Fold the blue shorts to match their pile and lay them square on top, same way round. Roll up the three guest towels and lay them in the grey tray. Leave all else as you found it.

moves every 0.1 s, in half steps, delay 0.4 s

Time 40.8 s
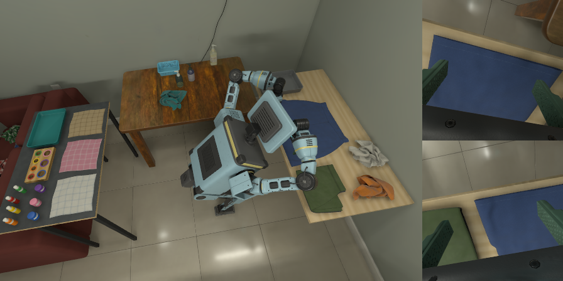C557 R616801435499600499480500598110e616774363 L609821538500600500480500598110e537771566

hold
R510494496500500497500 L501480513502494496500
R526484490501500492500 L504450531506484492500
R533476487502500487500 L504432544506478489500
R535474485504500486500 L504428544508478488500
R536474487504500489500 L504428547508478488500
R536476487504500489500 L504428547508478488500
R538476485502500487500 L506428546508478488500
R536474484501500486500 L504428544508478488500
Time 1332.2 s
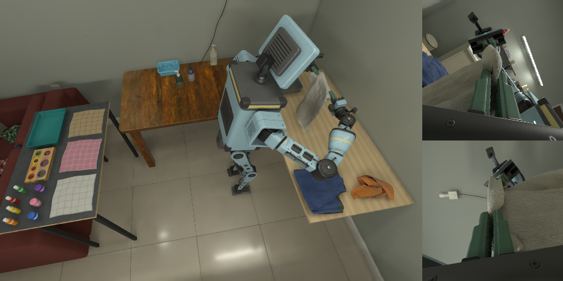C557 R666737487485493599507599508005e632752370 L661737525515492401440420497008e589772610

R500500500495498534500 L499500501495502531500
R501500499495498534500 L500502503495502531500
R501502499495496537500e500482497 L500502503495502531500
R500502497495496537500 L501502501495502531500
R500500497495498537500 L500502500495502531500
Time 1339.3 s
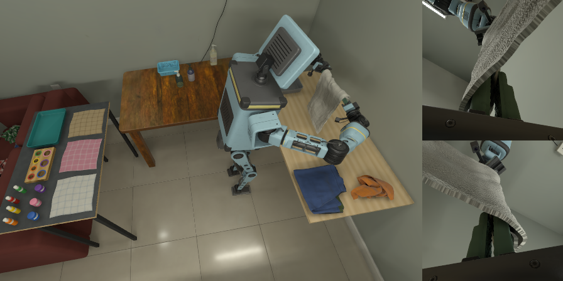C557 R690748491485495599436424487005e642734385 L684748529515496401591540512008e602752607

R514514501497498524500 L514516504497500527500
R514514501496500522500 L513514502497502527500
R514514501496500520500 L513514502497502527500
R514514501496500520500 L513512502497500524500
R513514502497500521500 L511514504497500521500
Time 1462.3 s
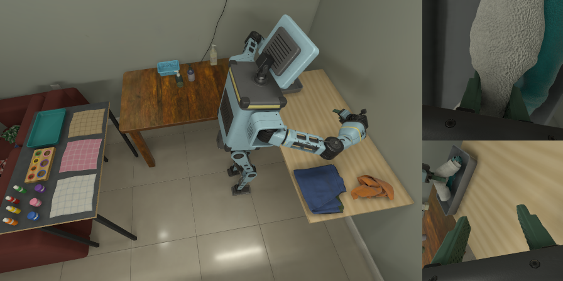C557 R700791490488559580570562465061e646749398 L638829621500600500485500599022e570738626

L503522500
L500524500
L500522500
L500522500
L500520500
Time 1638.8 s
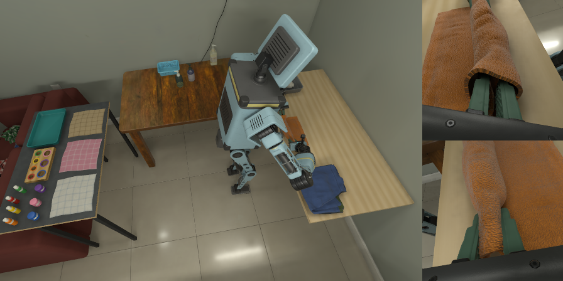C557 R636845477488554583599500514020e612781369 L629841520512551415409540512010e602752609

hold
L500500500500500500510
L500500500500500500507
hold
L500500500500500500497
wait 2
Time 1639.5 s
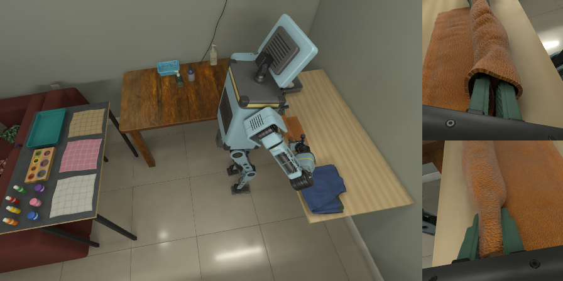C557 R636845477488554583599500514019e612781368 L629841520512551415409540512016e602752609

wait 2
L500498503
L499496508
L498494513
L498492515
L499492520
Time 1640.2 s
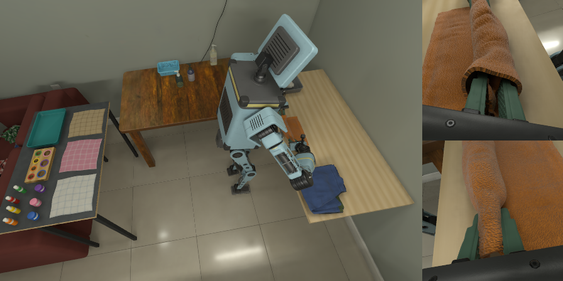C557 R636845477488554583599500514019e612781368 L629841520512551415409540512015e602752609

L499490523
L496490525501502499500
L496490525502504493500
L496488525501506489500
L496488525502508487500
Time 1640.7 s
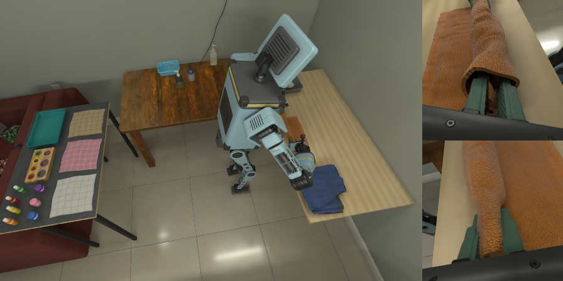C557 R636845477489554583599500514019e612781369 L629839523512551415409540511015e600750611

L499488523502508487503
L497490521502508487500
L497490521501508489500
L496490520502506490500
L499492517501506492500
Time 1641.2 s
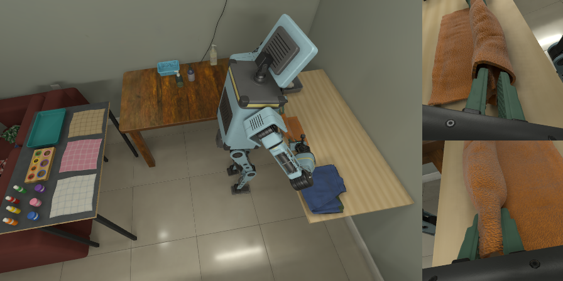C557 R636845477489555583599500514019e612781368 L627836531512552415414548517015e596744615

L499494514501506492500
L501496510
hold
hold
hold
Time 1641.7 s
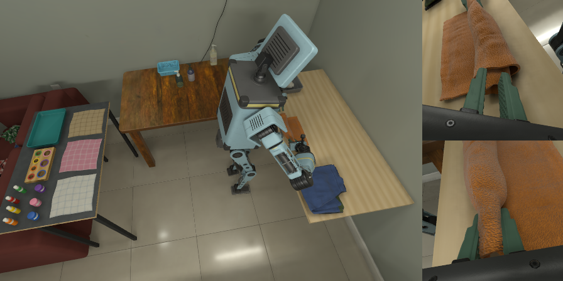C557 R636845477489555583599500514019e612781368 L627833536512551415420556523017e593742617

L500500500505522463505
L500500500509546425511
L499500501511554413500
L500500500512552414506e468524515
L500500500512552414500e462532515
L500500500511552413506
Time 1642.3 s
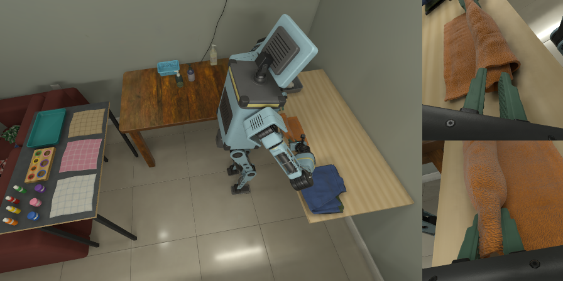C557 R636845477489554583599500514019e612781368 L627833536512551415429565529021e591743619

L500500500511552413500
L500500500512552414506
L500500500512552414500
L500500500512554414506
L500500500512552414500
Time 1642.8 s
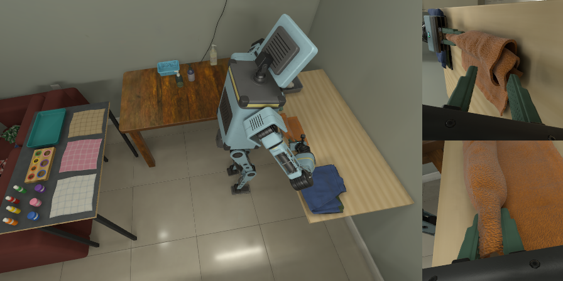C557 R636845477489555583599500514019e612781369 L627833536512551415519583553040e582750622

L501500499511552413506
L500502500511554413500
L501502501512552414506
L500500500512552414500
L499500499511552413506
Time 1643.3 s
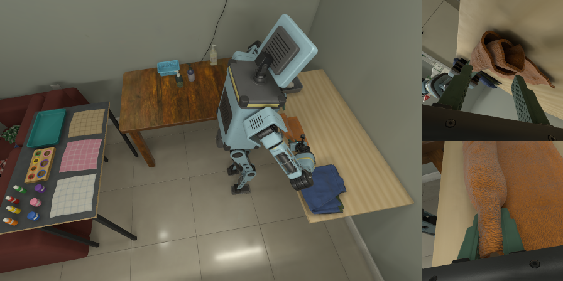C557 R636845477489555583599500514019e612781369 L627833536512552415595519525058e575757624

L500500500511554413500
L500500500512554414506
L501500499512552414500
L500500500511552413506
L500500500511554413500
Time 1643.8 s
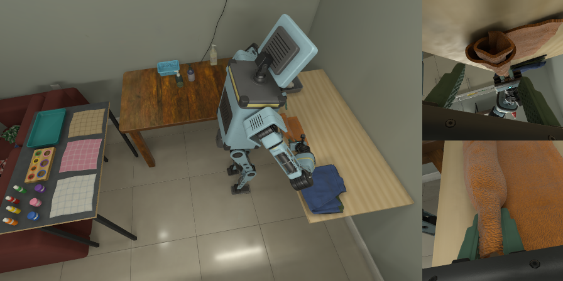C557 R636845477489555583599500514019e612781369 L627833536512551415583448480070e571761624

L500500500512554414506e493510498
L500500500512552414500
L500500500511552413506
L500500500511554413500
L501500499511550418500
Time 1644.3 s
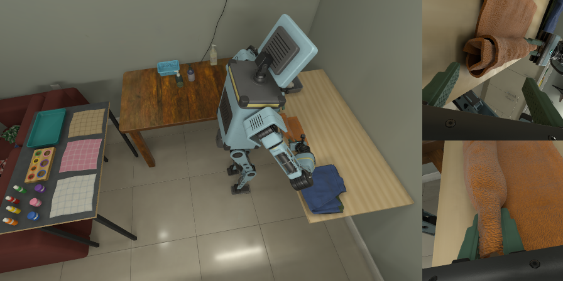C557 R636845477489555583599500514019e612781369 L627833537512551415501414448082e568765623

L501500499507530451500
L500500500502510485500
L500500500500502497500
hold
hold
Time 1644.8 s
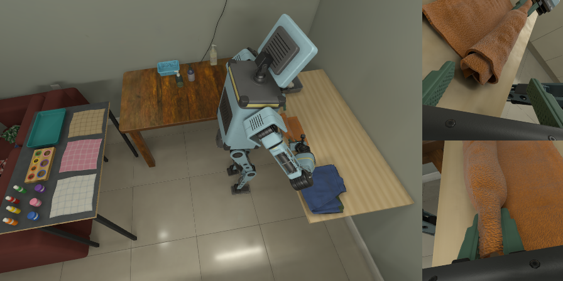C557 R636845477489555583599500514019e612781369 L627833537512551415419455462094e565769623

L503500492500502497500
L504500483501506492500
L504500480502508487500
L507502481502508485500
L507504478502510485500
